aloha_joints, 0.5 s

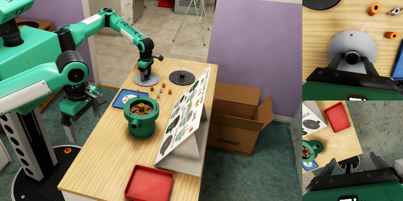R joints 120 40 -96 91 -67 102 -127, 585 -216 319, 1 0 -100, 0 -100 0, 110. L joints 103 93 -111 117 85 -83 24, 414 514 19, 0 0 -100, -2 -100 0, 70. Torso joints 605. Base. Camera 1014 -631 873, -34 70 -63, 90 45 1
[1.792, 1.619, -1.941, 2.050, 1.490, -1.443, 0.420, 0.64, 2.087, 0.701, -1.672, 1.597, -1.172, 1.784, -2.222, 1.00, 0.605, 0.000, 0.000, 0.000]

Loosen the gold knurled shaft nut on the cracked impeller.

[1.846, 1.484, -1.802, 2.089, 1.607, -1.602, 0.162, 0.43, 2.087, 0.701, -1.673, 1.595, -1.172, 1.784, -2.223, 1.00, 0.605, 0.000, 0.000, 0.000]
